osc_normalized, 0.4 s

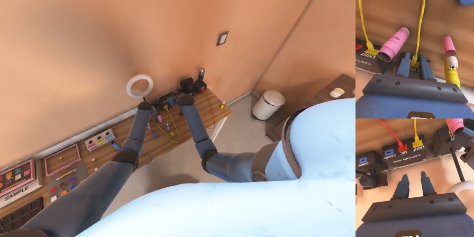R 676 -159 964, 74 19 -65, -21 98 5, 33. L 656 -4 846, 35 -8 -93, -25 95 -18, 27. Base. Camera 97 -21 1656, 51 -16 -85, -30 -95 0

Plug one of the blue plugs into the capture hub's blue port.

[-0.292, 0.278, -0.057, 0.553, 0.196, -0.238, 0.30, -0.044, 0.044, 0.157, 0.045, -0.041, -0.085, 0.43, 0.000, 0.000, 0.000]
